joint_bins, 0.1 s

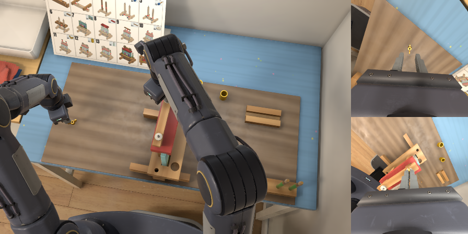R joints -42 40 -15 77 -8 74 155, 478 6 309, 1 0 -100, 84 -54 0, 3. L joints 6 37 -19 102 -13 36 -70, 447 351 90, 0 0 -100, 86 50 0, 30. Torso joints 550. Base. Camera 110 -91 1166, 34 7 -94, 18 -98 -1

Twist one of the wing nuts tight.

128 128 128 128 128 128 128 96 128 128 128 128 128 128 128 71 128 128 128 128
